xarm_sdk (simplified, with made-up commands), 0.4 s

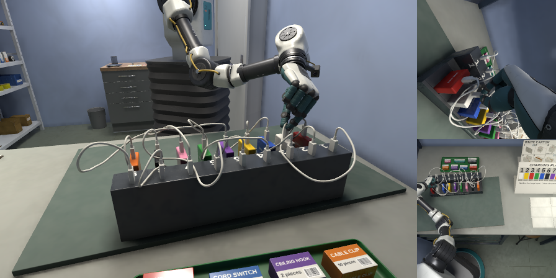R 497 -528 155, -32 -40 -86, 72 -69 5, 0, tips 15 40 124, 18 54 126, 6 44 63, -10 43 56, -22 42 51. Base. Camera 547 -1096 347, -37 84 -39, 92 40 -2
arm.set_servo_cartesian([496.9, -528.1, 155.5, 176.9, 30.6, 44.9])
arm.set_gripper_position(0)
arm.move_thumb(15.0, 39.7, 123.8)
arm.move_index(17.8, 54.4, 126.1)
arm.move_middle(6.5, 44.5, 62.8)
arm.move_ring(-10.1, 43.3, 55.7)
arm.move_little(-22.1, 42.0, 50.9)
base.move(0.0, 0.0, 0.0)

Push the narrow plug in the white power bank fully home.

arm.set_servo_cartesian([494.8, -527.0, 143.2, 177.8, 30.5, 45.4])
arm.move_thumb(16.7, 51.7, 119.4)
arm.move_index(19.0, 40.7, 120.7)
arm.move_middle(6.5, 44.0, 63.4)
arm.move_ring(-10.2, 43.6, 55.6)
arm.move_little(-21.4, 41.2, 51.7)
base.move(-0.1, 0.0, 0.0)
